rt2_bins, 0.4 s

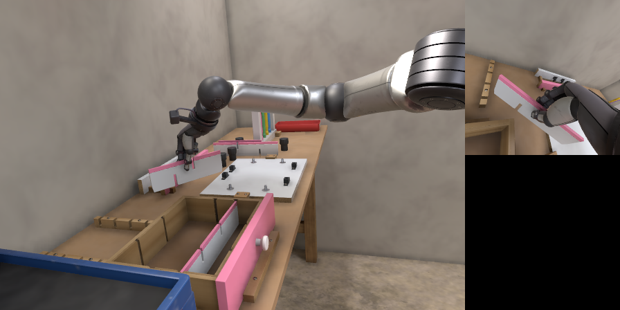R 239 -648 917, 19 -8 -98, -22 -98 3, 1, tips 12 31 105, 20 45 106, 5 45 105, -9 35 49. Base. Camera 637 -6 1135, -63 -73 -27, -74 67 -10

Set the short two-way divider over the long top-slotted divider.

0 151 159 128 127 128 220 255 128 128 128 128 128 128 128 128 128 128 128 128 128 128 128
